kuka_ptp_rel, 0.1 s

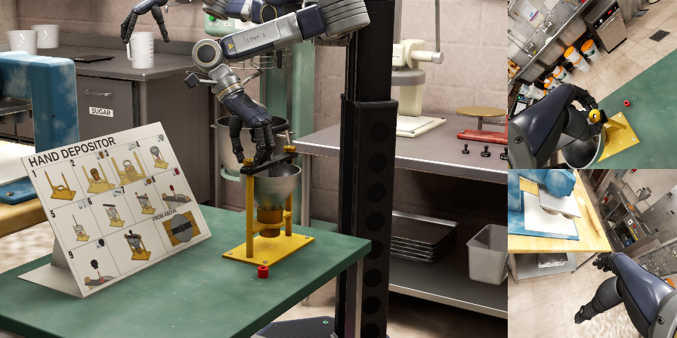R joints 61 96 -62 108 77 -89 45, 484 -239 1197, 0 0 -100, 100 0 0, 96, tips 15 -12 123, 21 106 124, 4 106 125, -13 107 122, -28 104 102. L joints 71 99 -109 90 80 -103 148, 364 495 1012, 0 0 -100, 66 -75 -1, 26, tips 15 -26 124, 24 -67 125, 6 -68 125, -10 -40 66, -22 -39 59. Torso joints 645. Base. Camera 764 2041 1419, -25 -93 -26, -97 26 0

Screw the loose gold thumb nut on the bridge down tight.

R: PTP_REL {A1 0.00, A2 -0.03, A3 -0.02, A4 -0.05, A5 -0.02, A6 0.03, A7 -0.05}
L: PTP_REL {A1 0.47, A2 0.23, A3 -0.11, A4 1.35, A5 -1.21, A6 0.91, A7 -1.48}
L: GRIP(25.0)
L: SET_index({index_x 0.0, index_y 1.3, index_z 0.0})
L: SET_middle({middle_x 0.0, middle_y 1.3, middle_z 0.0})
